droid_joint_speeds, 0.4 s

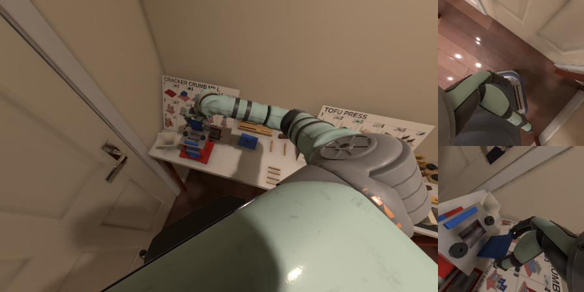R joints 38 42 -44 100 56 -73 24, 515 -162 1050, 22 -23 -95, 71 70 -1, 59, tips 13 3 105, 17 78 105, 3 72 105. L joints -7 9 -23 31 93 -17 68, 160 205 618, 53 -68 -51, 27 -43 86, 81, tips 13 10 103, 18 -89 104, 3 -90 105. Torso joints 444. Base. Head -29 57. Camera 53 -34 1562, 47 -26 -84, -48 -88 0

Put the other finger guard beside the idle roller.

[-0.02, -0.02, -0.01, -0.03, -0.04, 0.04, -0.02, 0.45, 0.000, 0.000, 0.000, 0.000, 0.000, 0.000, 0.000, 0.000, 0.000, 0.00, 0.00, 0.00, 0.00, 0.00, 0.00, 0.00, 0.00, 0.000, 0.000, 0.000, 0.000, 0.000, 0.000, 0.000, 0.000, 0.000, 0.000, 0.000, 0.000, 0.000, 0.00, 0.00]
